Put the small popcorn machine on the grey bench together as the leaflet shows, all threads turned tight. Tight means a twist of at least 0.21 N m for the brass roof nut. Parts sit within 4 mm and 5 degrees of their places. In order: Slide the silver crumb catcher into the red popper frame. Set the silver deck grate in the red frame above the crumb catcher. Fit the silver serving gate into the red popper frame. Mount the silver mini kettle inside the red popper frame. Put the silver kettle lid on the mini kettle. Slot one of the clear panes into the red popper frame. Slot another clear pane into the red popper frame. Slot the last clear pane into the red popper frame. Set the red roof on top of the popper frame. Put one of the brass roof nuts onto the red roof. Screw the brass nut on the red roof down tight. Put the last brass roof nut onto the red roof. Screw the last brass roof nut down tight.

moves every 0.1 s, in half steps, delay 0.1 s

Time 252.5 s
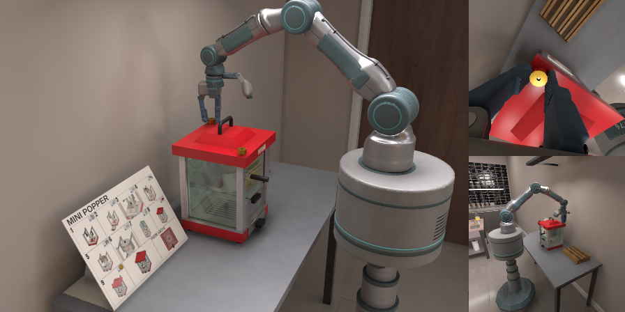C523 R486649694500600501599500483028e558545645

R498496494501540502500
R498496494501540502500
R498498494501544502500
R496498493501570502500
R491498492501600502500
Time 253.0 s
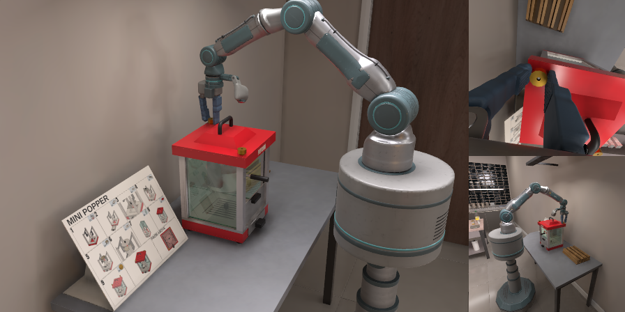C523 R485649692500600501584500446028e557544644

R489498493501618502500
R488498495501622502500
R487498498501622502500
R486498502501622502500
R487498504502622501500
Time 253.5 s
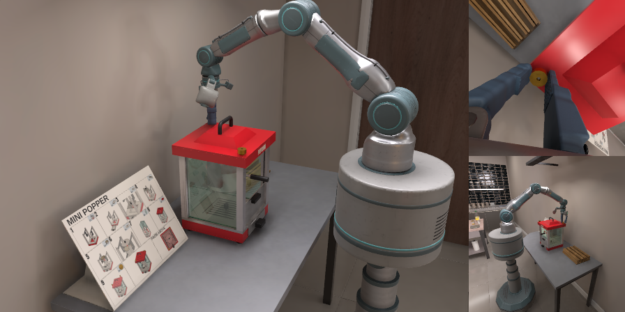C523 R482649691500600500498500400028e556546644

R490498507502620501500
R492498509502612501500
R495498510502602501500
R498498507502566501500
hold
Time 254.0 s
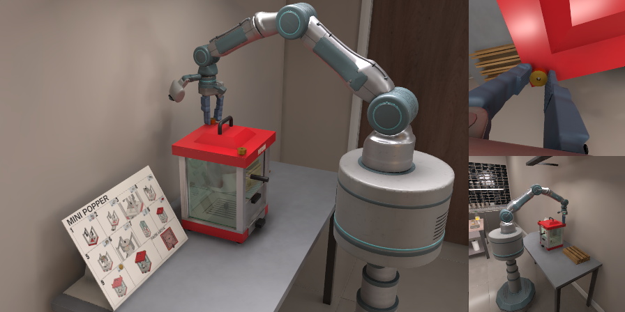C523 R479649692500600500412500452028e554549645

hold
hold
R502498499500500500510
hold
hold
hold
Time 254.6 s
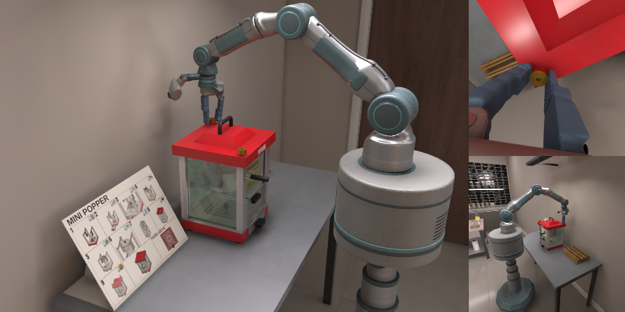C523 R479649693499600501407500462029e554549645

R504496499
hold
R503496495500478500500
R505496488500432500500
R507496483500396500500
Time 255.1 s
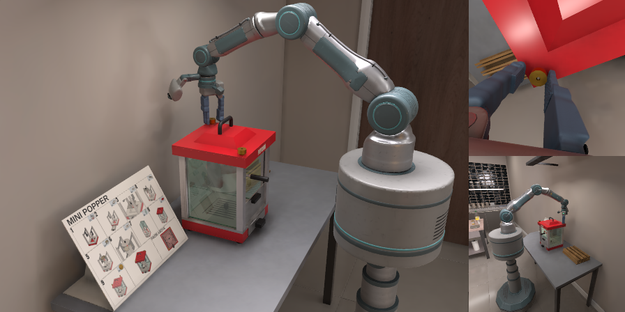C523 R479649692500600501413500452038e554549645

R512498484500382500500
R517498488500380500500
R522498496499380498500
R521496500499382498500
R521498502499382498500
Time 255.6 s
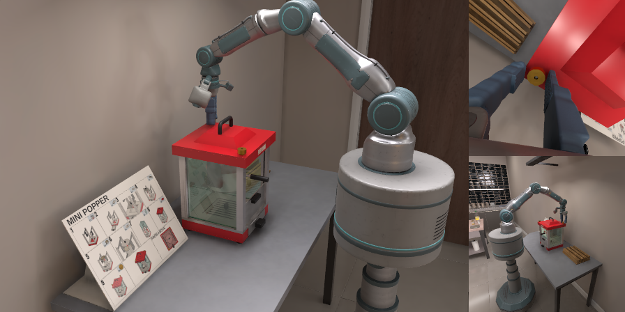C523 R482649690500600501501501400038e556545643

R521498506500380500500
R519498509500380500500
R514496512500380500500
R511496516499380498500
R508498519499382498500
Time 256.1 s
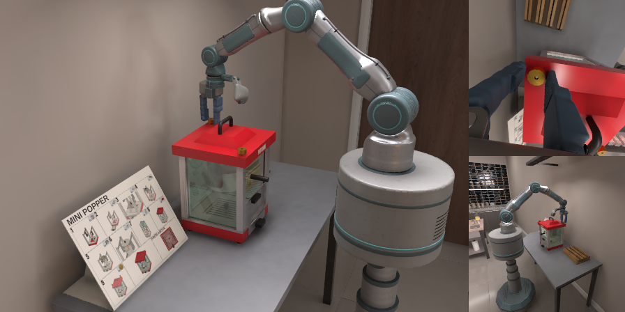C523 R486649692499600500589501455038e558543644

R504498520500382500500
R498498515500380500500
R493498511502380499500
R490498507502404499462
R494498502501450502500
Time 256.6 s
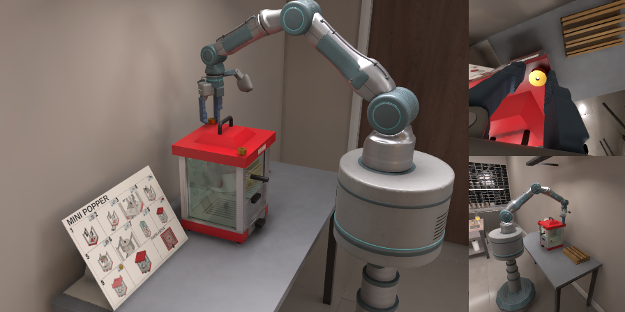C523 R486650696500600500582500558038e558546646

R500496500501484502500
hold
hold
R503496497500502500500
R505496496500524500500
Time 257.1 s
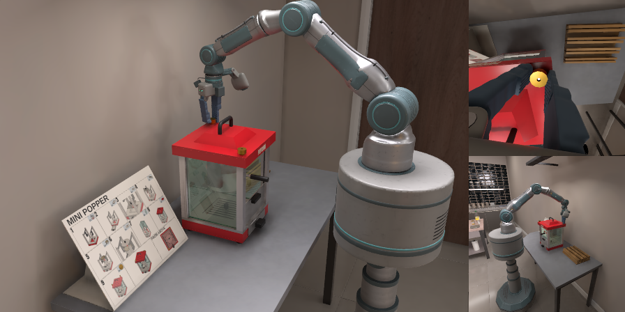C523 R485650697500600501573500568027e557546646

R508496491500570500500
R509496487500606500500
R506496484500620500500
R503496482500622500500
R499496484500622500500
